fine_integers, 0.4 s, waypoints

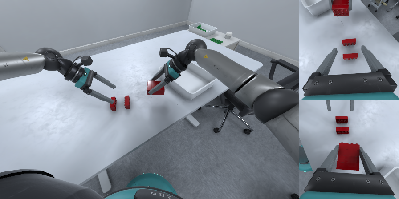R 459 85 92, -12 64 -76, 98 18 0, 63. L 381 248 89, 21 -61 -77, -95 -33 0, 80. Camera 85 16 454, 62 13 -77, 21 -98 0
45898,8532,9185,-16176,-19427,-5949,6323,38143,24842,8864,21429,-15268,7759,8000

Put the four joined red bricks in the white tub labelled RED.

51333,4326,11918,-19076,-17149,-7103,5223,36301,30179,13893,21410,-15273,7719,8000
